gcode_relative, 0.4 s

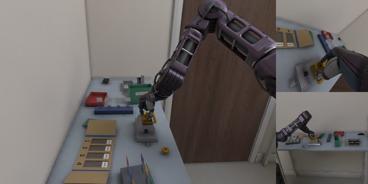R 426 -350 93, 0 1 -100, 56 -83 -1, 14, tips 13 21 104, 13 59 105, 5 36 62, -8 34 56, -18 33 50. Base. Camera 510 280 476, -7 -91 -41, -100 7 3

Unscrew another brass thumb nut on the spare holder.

G91 G1 X0.4 Y0.3 Z0.4 A0.1 B0.3 C-1.3 S0.0
M100 (thumb) 0.3 6.3 -1.9
M100 (index) 1.0 -7.8 -2.2
